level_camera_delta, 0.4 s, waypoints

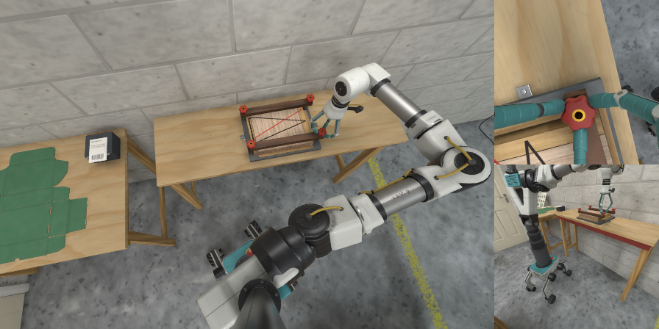R 314 866 483, 0 100 0, -58 0 -82, 30, tips 0 -20 198, 22 8 199, -15 13 199. Base. Head -34 69. Camera 1787, 0 93 36, 100 0 0

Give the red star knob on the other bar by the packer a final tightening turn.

R502499498500502500499t500499500i501500500m499501500 B500500500
